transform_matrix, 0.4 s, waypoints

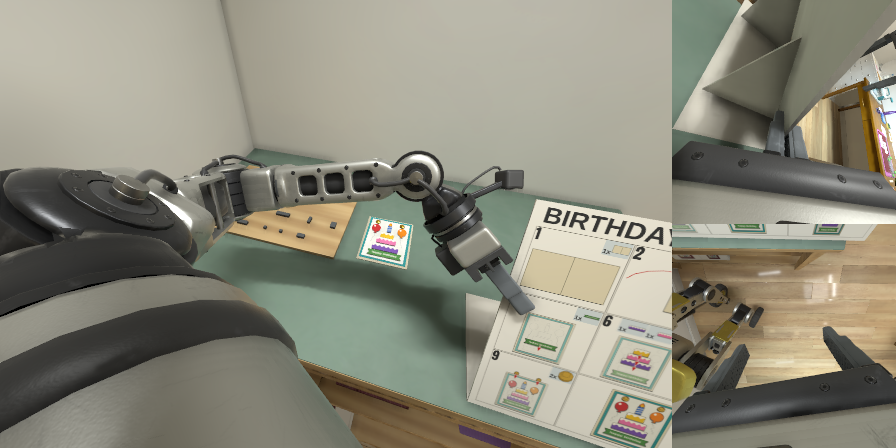R 319 -271 1037, 0 0 -100, 71 -71 0, 100. L 399 53 1002, 12 -82 -56, -74 -44 50, 3. Base. Head 49 44. Camera 94 62 1324, 47 55 -69, 75 -66 0
right matrix: 0.706 0.708 0.003 0.319 0.708 -0.706 0.003 -0.271 0.005 0.000 -1.000 1.037; gripper: 0.100
left matrix: 0.658 -0.744 0.116 0.399 -0.356 -0.444 -0.822 0.053 0.663 0.500 -0.557 1.002; gripper: 0.003
base: 0.000 0.000 0.000
head: 0.855 0.763

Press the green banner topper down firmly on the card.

right matrix: 0.706 0.708 0.004 0.319 0.708 -0.706 0.002 -0.271 0.004 0.001 -1.000 1.037
left matrix: 0.658 -0.744 0.116 0.327 -0.357 -0.444 -0.822 0.174 0.663 0.500 -0.558 1.001; gripper: 0.000
head: 0.853 0.762
